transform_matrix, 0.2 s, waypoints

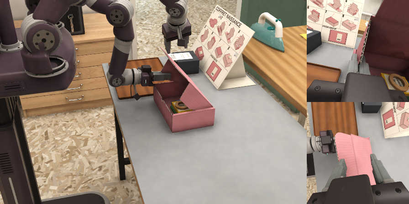R 529 -12 1087, 15 47 -87, 98 3 18, 58. L 521 86 915, 99 3 -12, 4 -100 3, 6. Base. Camera 147 -1266 1632, 19 83 -52, 97 -23 -2
right matrix: -0.114 0.982 0.148 0.529 0.880 0.031 0.475 -0.012 0.462 0.184 -0.868 1.087; gripper: 0.058
left matrix: 0.119 0.037 0.992 0.521 0.033 -0.999 0.033 0.086 0.992 0.029 -0.121 0.915; gripper: 0.006
base: 0.000 0.000 0.000

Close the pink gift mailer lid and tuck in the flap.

right matrix: -0.118 0.982 0.149 0.528 0.877 0.033 0.480 -0.002 0.466 0.187 -0.865 1.079
left matrix: 0.132 0.046 0.990 0.521 0.041 -0.998 0.041 0.086 0.990 0.035 -0.134 0.915; gripper: 0.000
base: 0.000 0.001 0.000
